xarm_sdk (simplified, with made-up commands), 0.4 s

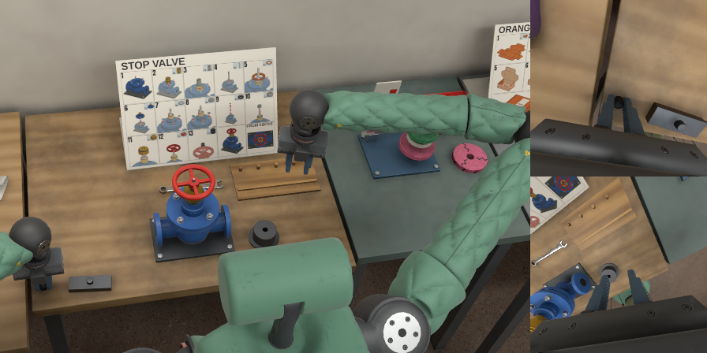R 579 -236 993, 0 0 -100, -38 -93 0, 33. L 519 398 795, 0 0 -100, -8 -100 0, 16. Base. Camera -459 309 2437, 56 -25 -79, -29 -95 10
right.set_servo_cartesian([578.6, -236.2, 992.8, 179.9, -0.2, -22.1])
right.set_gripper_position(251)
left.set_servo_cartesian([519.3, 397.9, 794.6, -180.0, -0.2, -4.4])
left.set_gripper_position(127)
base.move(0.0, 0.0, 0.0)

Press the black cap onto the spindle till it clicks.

right.set_servo_cartesian([578.7, -236.3, 992.7, 179.9, -0.2, -22.1])
left.set_servo_cartesian([520.6, 391.2, 836.2, -179.9, -0.3, -4.4])
left.set_gripper_position(0)
base.move(0.1, 0.0, 0.0)
